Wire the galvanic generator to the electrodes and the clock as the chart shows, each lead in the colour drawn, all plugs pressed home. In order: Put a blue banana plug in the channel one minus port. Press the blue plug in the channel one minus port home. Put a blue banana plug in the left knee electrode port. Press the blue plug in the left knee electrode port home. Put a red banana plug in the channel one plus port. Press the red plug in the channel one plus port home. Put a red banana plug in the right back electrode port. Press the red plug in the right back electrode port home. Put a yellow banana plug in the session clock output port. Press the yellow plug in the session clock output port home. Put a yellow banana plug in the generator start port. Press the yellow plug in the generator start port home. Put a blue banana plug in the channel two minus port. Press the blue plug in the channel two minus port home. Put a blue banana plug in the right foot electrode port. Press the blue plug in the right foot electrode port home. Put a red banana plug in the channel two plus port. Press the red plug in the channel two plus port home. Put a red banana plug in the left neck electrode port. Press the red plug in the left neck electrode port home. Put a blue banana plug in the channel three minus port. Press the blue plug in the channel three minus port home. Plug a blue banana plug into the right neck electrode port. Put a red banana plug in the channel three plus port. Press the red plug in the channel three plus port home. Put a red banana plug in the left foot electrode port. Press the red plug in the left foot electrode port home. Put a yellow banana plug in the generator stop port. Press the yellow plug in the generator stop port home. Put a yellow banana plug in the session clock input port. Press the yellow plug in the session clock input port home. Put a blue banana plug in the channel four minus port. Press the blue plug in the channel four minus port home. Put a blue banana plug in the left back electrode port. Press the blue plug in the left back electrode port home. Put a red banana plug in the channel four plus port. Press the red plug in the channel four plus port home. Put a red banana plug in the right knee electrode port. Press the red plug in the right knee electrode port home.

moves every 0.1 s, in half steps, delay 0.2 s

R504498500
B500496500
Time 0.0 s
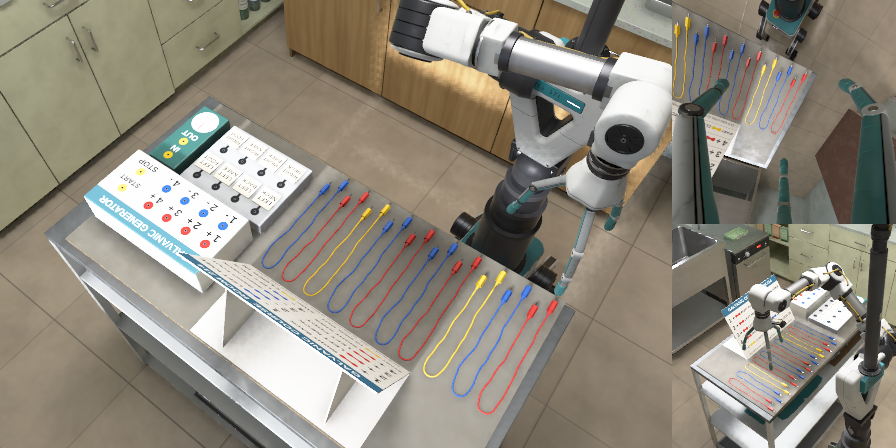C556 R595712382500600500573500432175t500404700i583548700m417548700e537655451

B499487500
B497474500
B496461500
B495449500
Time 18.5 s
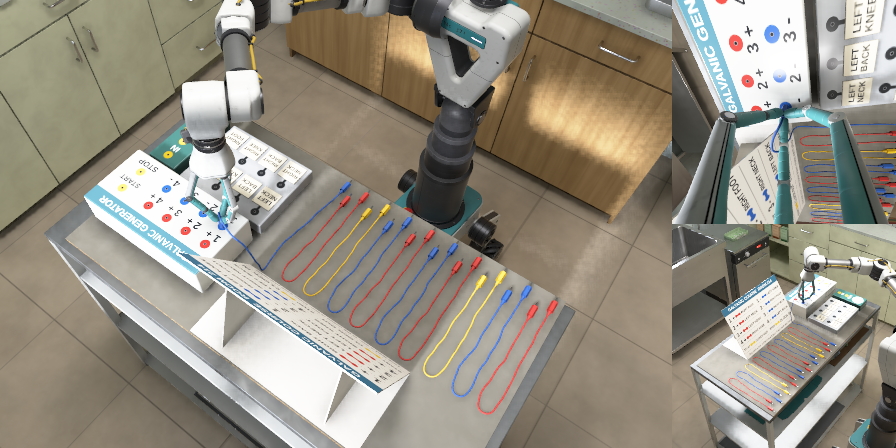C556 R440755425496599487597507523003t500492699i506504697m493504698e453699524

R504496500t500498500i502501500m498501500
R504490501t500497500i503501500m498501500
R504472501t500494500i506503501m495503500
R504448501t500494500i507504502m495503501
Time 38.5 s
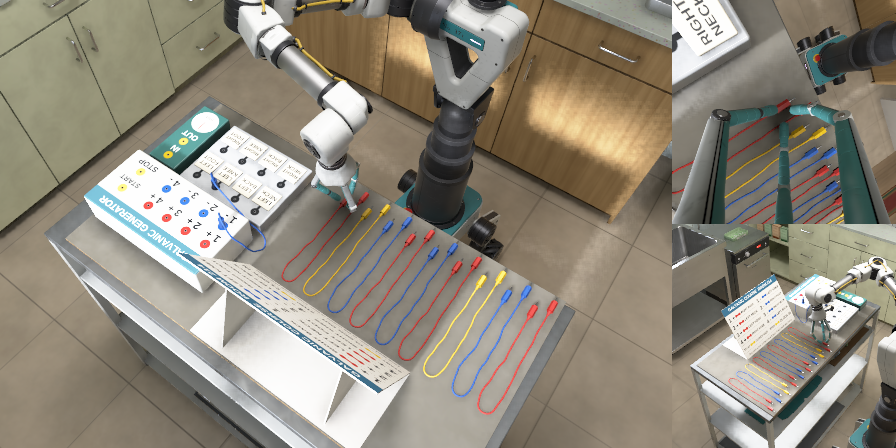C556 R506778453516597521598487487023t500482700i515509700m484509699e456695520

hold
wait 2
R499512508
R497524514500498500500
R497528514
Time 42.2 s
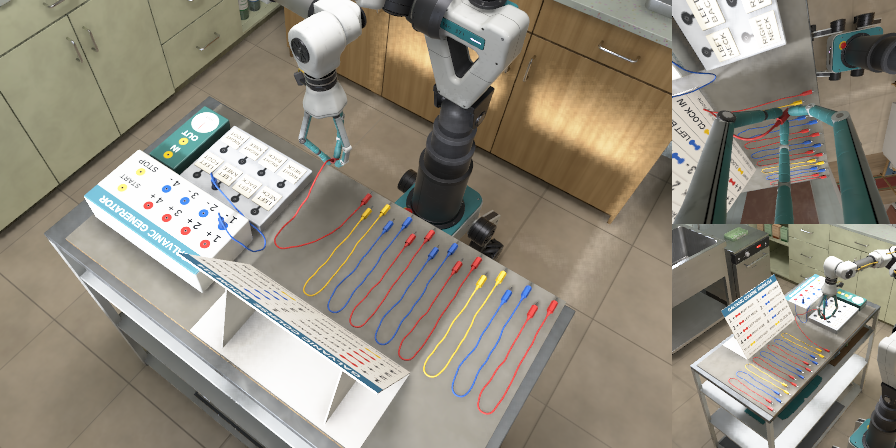C556 R497740451511599488598491515011t500491698i512507699m490506698e452683542

R387490442468482511500t500515494i478488490m521486490e485536533
R387492442468482511500e484538528
R389492443467482513500e488538525
R389492443469482513500t500517493i475486488m524484489e489536522
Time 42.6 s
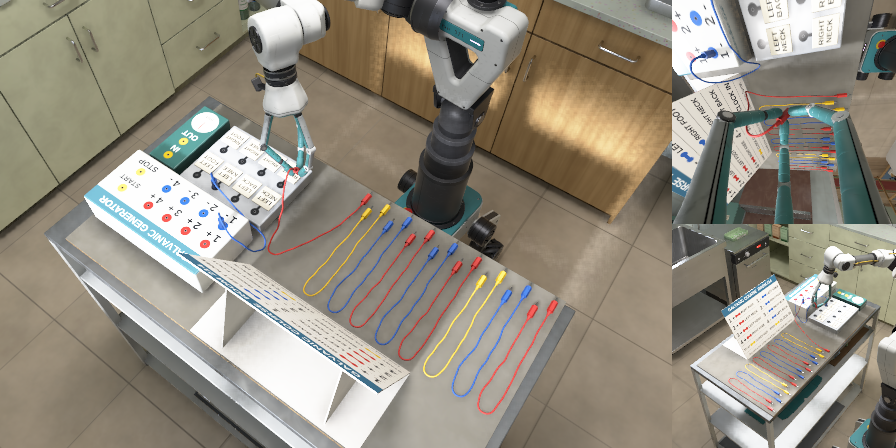C556 R475736438509595469596500528011t500491698i512507699m490506698e449690548

R389494443468484515500t500520492i472484486m527483487
R387496442468484515500t500521492i470484485m528482486
R389504443468484515500
R393516444468484515500t500520492e493542501
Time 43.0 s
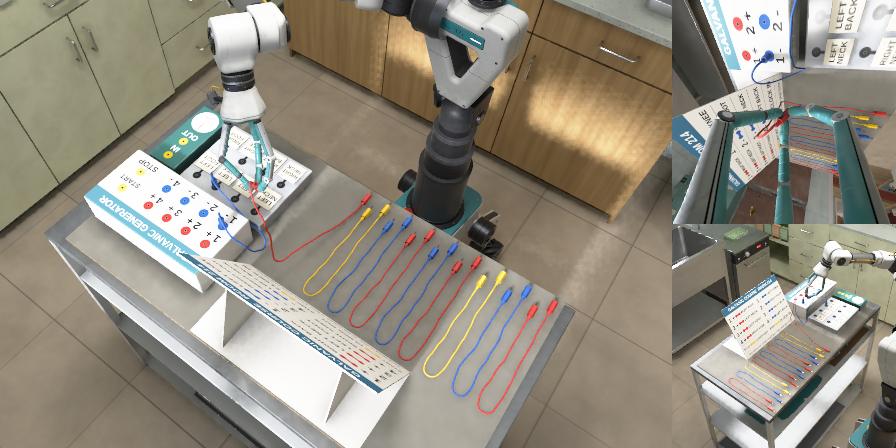C556 R457735428507589455592511537010t500491698i512507699m490506698e448694550

R407544452470488516500
R425570462474490516500
R454584475483494510500
R477580487
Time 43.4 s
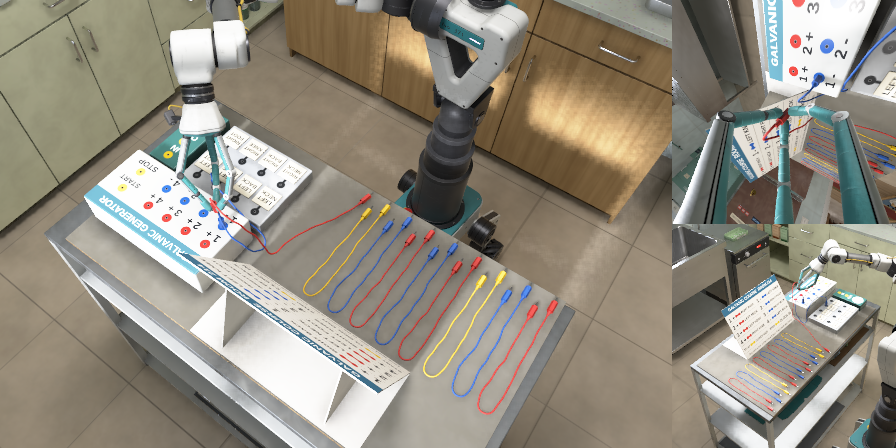C556 R436739417505578438586528542010t500491698i512507699m491506698e446704550

R493554495t500513495i479488490m520487491
Rm519487491
Rt500513496
hold
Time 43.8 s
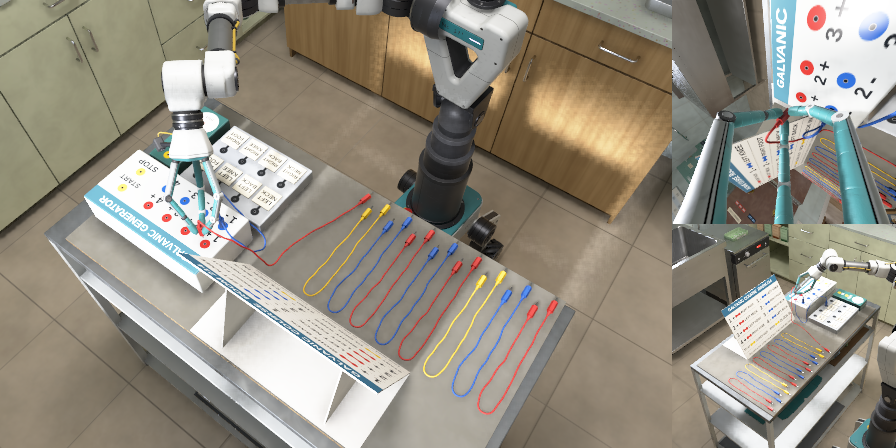C556 R431751414504575434584533543010t500491698i512507699m490506698e445710551

hold
hold
hold
hold
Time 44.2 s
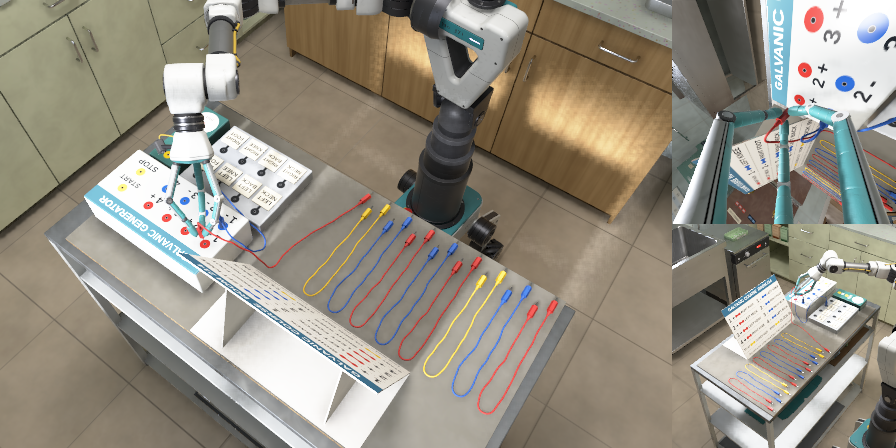C556 R431752414504575434584533542011t500490698i512507699m490506698e445710551

R504498500
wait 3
R504508501
R503518503
R501524503
R501518503
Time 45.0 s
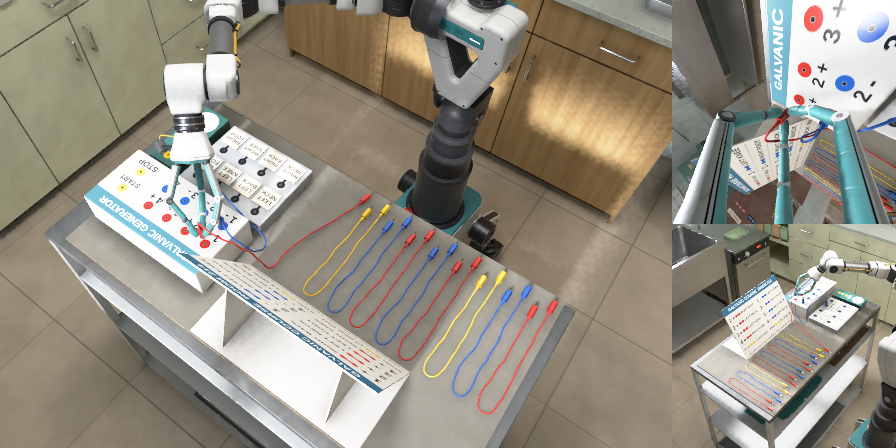C556 R431752414504575434584533542011t500490698i512507699m490506698e445710551

R502510501
R504506500
R504510500
R504516500
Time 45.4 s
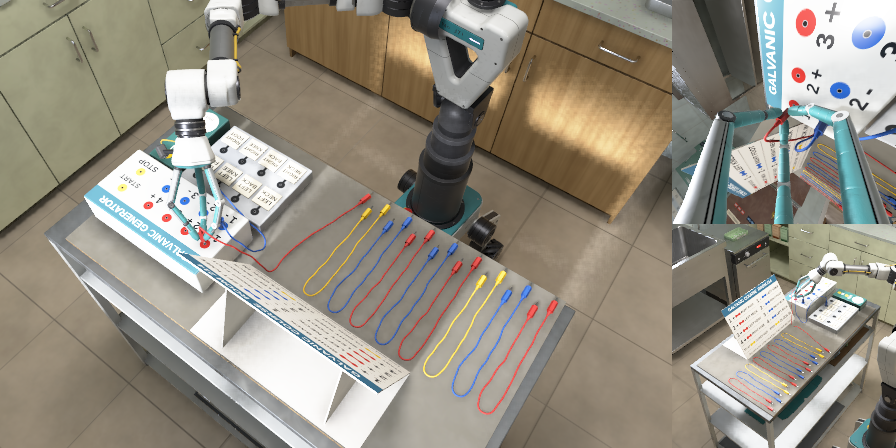C556 R431756414504575434584533542011t500490698i512507699m490506698e445712552

Re500502500
Rt500515495i478489490m520488492
R503504499t500518493i475488488m523486489
Rt500520492i473486487m526485488
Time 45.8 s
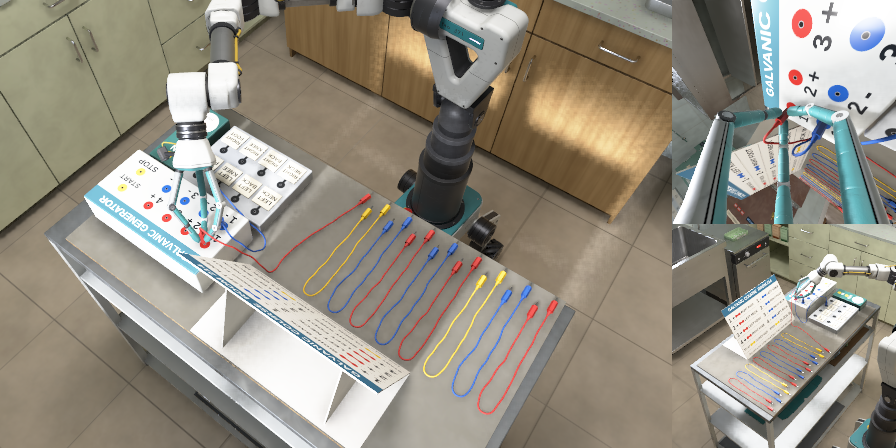C556 R431758414504575434584533542010t500490699i511506698m490505698e445712552

Rt500521491i472485486m528484487
R504504500
R504510500
R504516500
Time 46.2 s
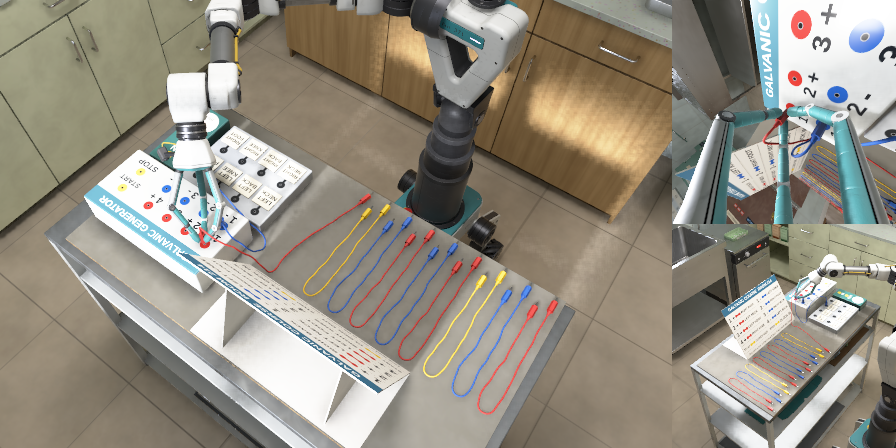C556 R431758414504575434584533542009t500491698i510506698m490505698e445712552

R504520500
Rt500516494i477488489m523487490
R504506500t500506498i491495497m509495497
R503496499t500501500i501501501m500501500
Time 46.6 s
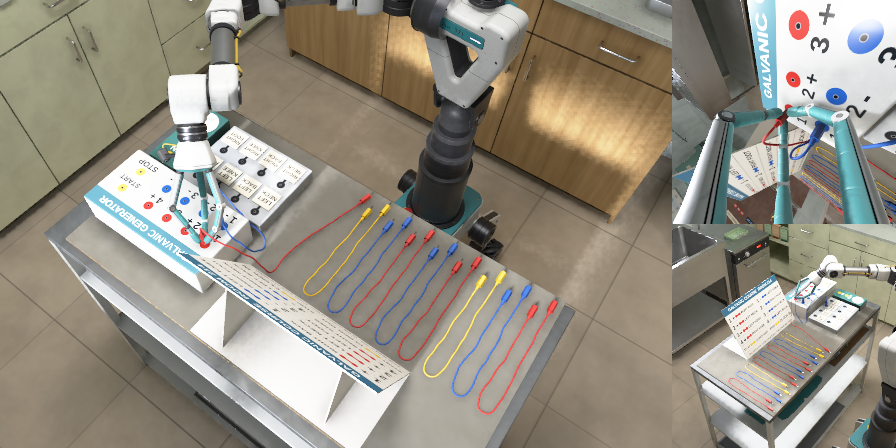C556 R431759414503575434584533542009t500491698i510506697m490504698e445713553

R503492497t500499500i502501501m500502500
R503490497502500501500i503502501m500502500
R504486495514500501500t500499499i503501500m499501499
R505482493530500501500i502501500
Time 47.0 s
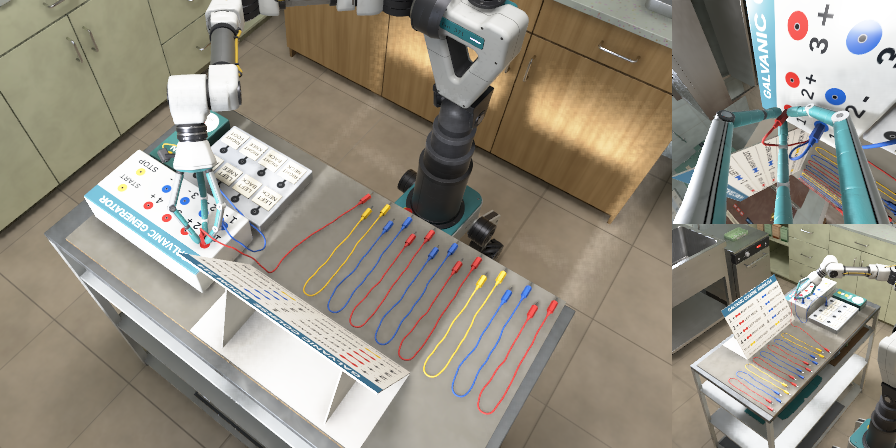C556 R431759414504575434584533542012t500489699i511507698m488506699e445713552

R504474489542500502500t500499500
R505472487548500504500t500498500m499500500
R507468488550500505500t500497501i500500501m499501501
R507468488550500505500t500496501i501500501
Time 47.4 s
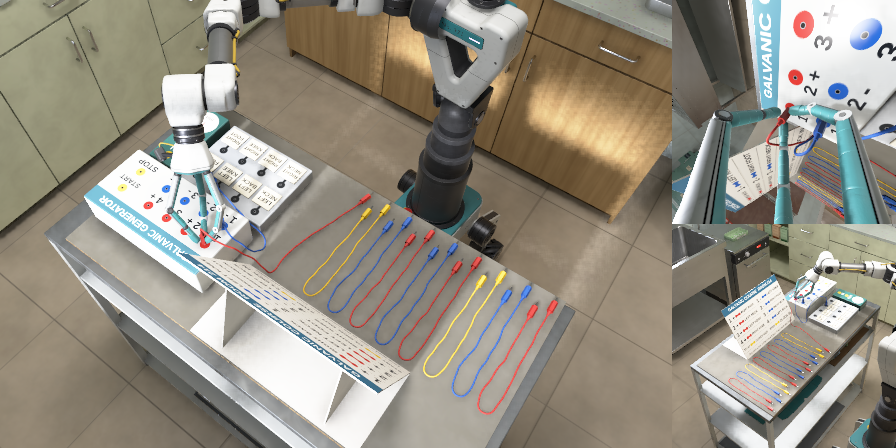C556 R431757414503585448584526548016t500488698i514508698m487507698e448705539

R506472490550500505500m499501501
R504482491548500504500t500498501i501501501m499501501
R504492495535500503500
hold
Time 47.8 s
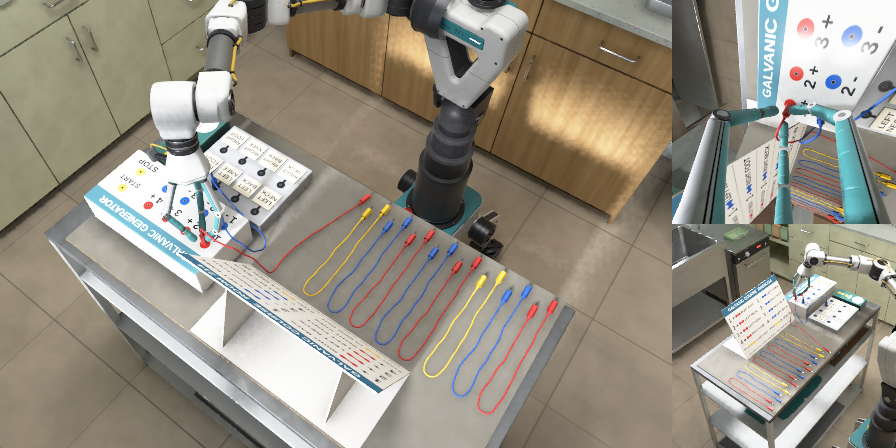C556 R431754413502596472584514553020t500484699i514508699m486508699e454698522

R503498503
hold
hold
hold
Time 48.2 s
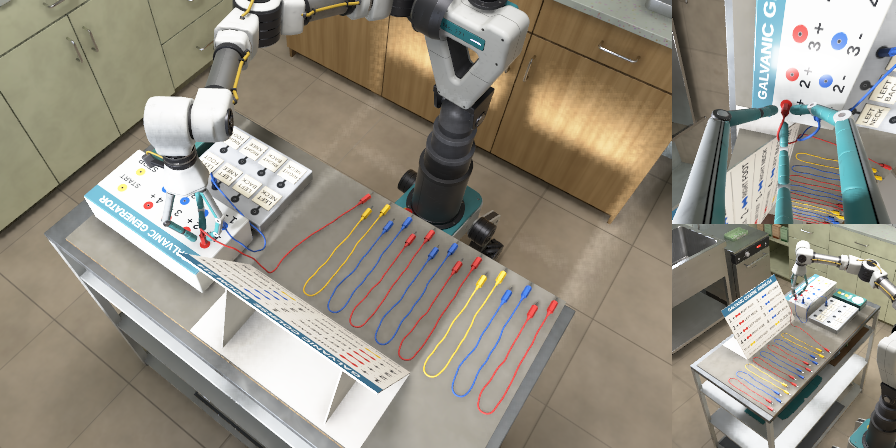C556 R431753414501599487584506555022t500483700i515509700m485508700e461695510

hold
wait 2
R505500498t500503500i498498500m503499500
R508500497t500502499i497498499m503498499
Rt500507498i492495497m508495497
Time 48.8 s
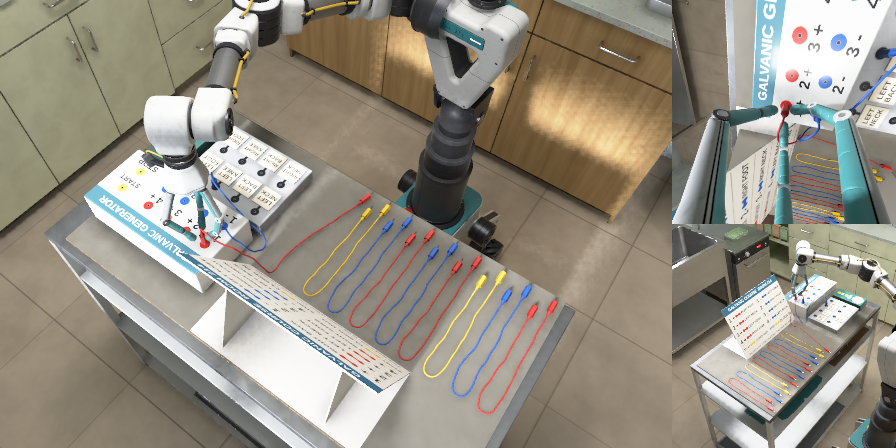C556 R431753414501599487584507555022t500483700i515509700m485508700e461695510

Rt500504500i497498500m503498500
R504498501i498499501m502499501
Rt500502501i499500502m501500502
Rt500504500i497498500m503498500
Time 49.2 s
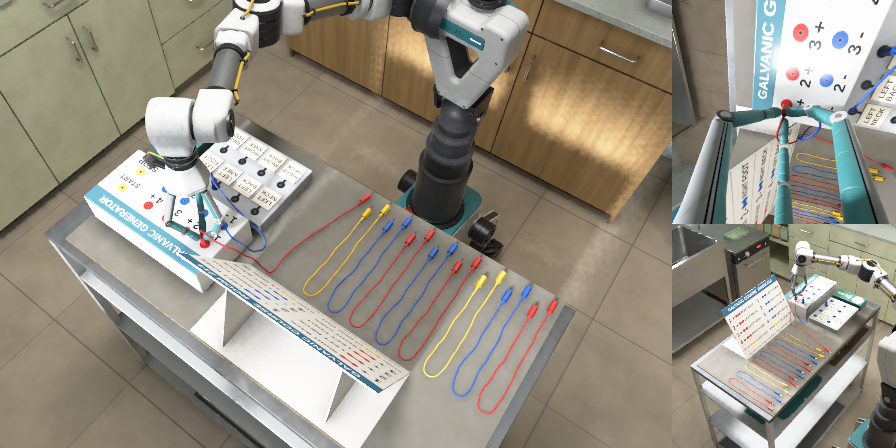C556 R432753413501599487584507555010t500489699i510505699m490505699e461695510

Rt500505500i501501500m504498500
Rt500499500m504497500
Rt500501500i499499500m501499500
Rt500505498i492495497m505497497
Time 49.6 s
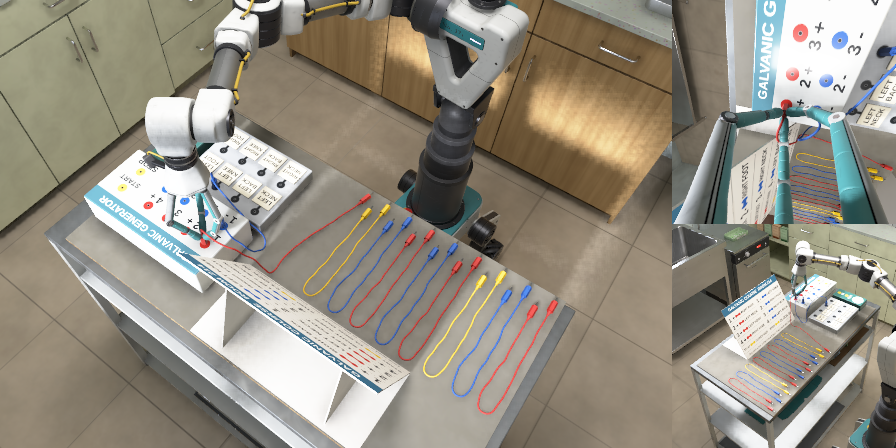C556 R431753413501599487584507555006t500492700i509506699m493504700e461695510

R504500501i492496498m505497497
R504512500m506497497
R504524500t500505498i494496498e499508497
R503536499t500506498i493496498m507496497
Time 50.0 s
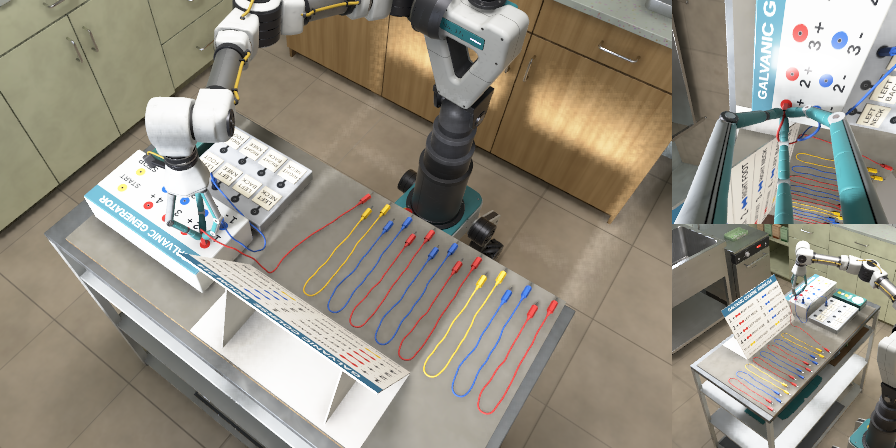C556 R431753414501599487584507555003t500492699i507505698m494503699e461696510

R503542499t500507498i493495498
R501540498m508496497
hold
hold
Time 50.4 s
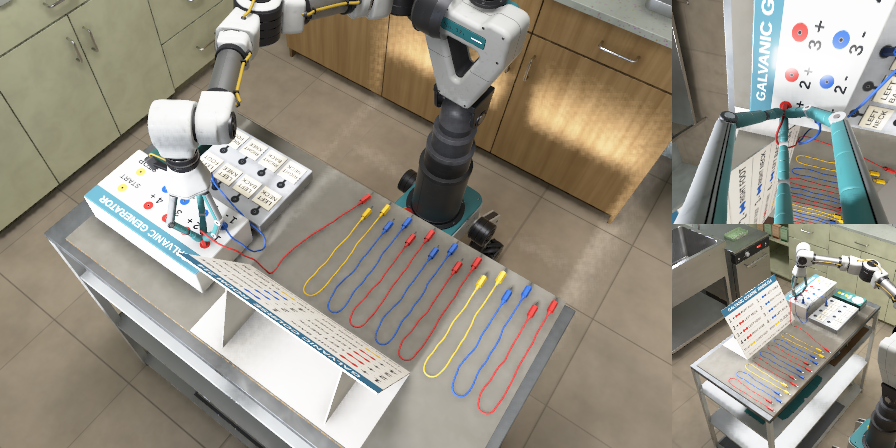C556 R432755414500599486584508554003t500492699i507504697m494503698e461696510

R503520497i493496499
R503510497t500503498i496498500m504499498
R503504497t500496500i503502502m496503501
R503498499t500492500i507504502m491506501
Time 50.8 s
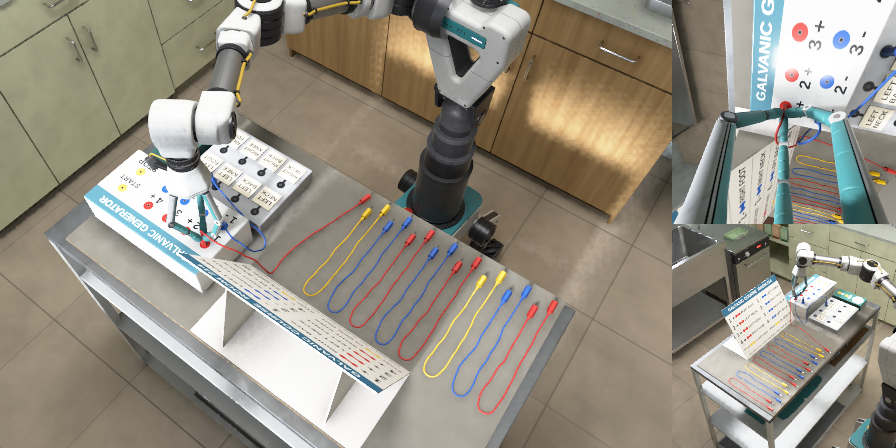C556 R431755414500599486584507554003t500491699i507504697m494503698e461696510

R504496500t500491501i509505503m491506502
R504490500i510506503m494504501
R504470501t500499500i504503501m498501500
R506442502i501500500
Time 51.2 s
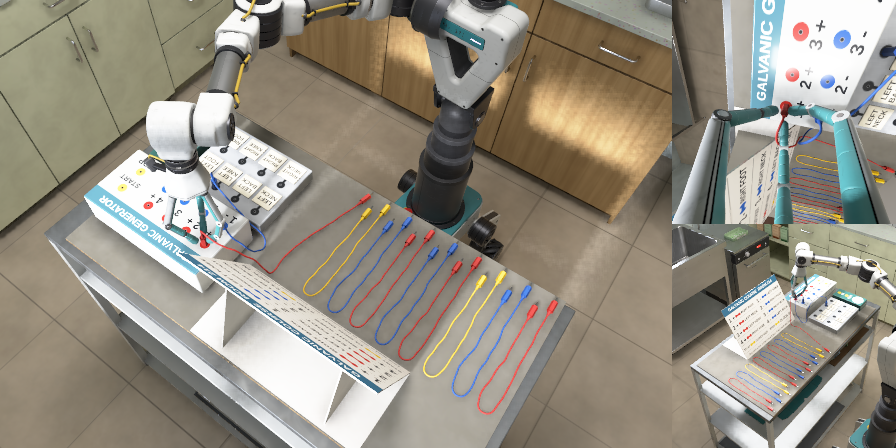C556 R431755413501599487584506555023t500482700i515509700m485509700e461696509

R509414504502504501500i499499500
R515396506503508499500e531446476
R536390517506514496500
R562398527507520494500i499500500
